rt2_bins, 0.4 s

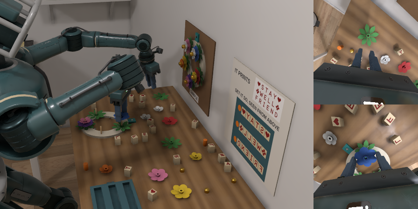R 421 57 66, -1 0 -100, -64 -77 0, 58. L 633 234 77, 19 3 -98, 17 -99 0, 21. Base. Camera 28 -1060 753, 39 79 -48, 90 -43 1

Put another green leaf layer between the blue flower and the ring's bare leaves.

0 128 128 128 128 128 128 126 163 133 112 129 122 126 206 128 128 128
